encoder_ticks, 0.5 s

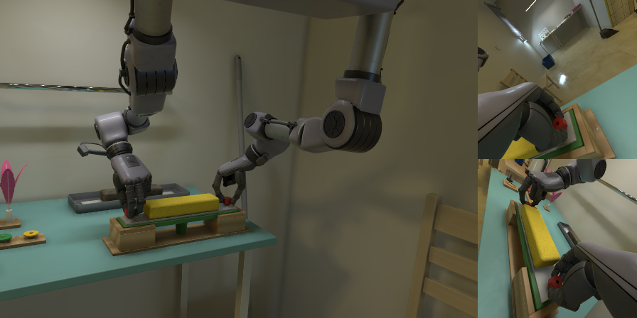R joints -7 -8 95 22 -59 -54, 416 -144 91, 8 1 -100, 72 69 7, 17, tips 14 31 124, 22 64 125, 5 63 125, -12 43 56, -28 40 50. L joints 35 -12 33 6 -107 -160, 418 138 91, -6 -6 -100, 98 19 -7, 17, tips 15 -30 124, 22 -62 125, 5 -62 125, -12 -43 55, -28 -40 51. Torso joints 631. Base. Camera -503 423 431, 82 -53 -20, -53 -85 7
1970,1957,3128,2301,1381,1432,17,14,31,124,22,64,125,5,63,125,-12,43,56,-28,40,50,2445,1912,2427,2121,835,225,17,15,-30,124,22,-62,125,5,-62,125,-12,-43,55,-28,-40,51,631,0,0,2048

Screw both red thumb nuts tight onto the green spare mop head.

1952,1934,3134,2245,1429,1497,3,16,44,120,22,57,123,5,57,123,-12,44,55,-27,40,51,2467,1889,2362,2037,852,133,2,17,-51,117,21,-50,121,5,-52,121,-12,-43,55,-28,-40,51,631,0,0,2048
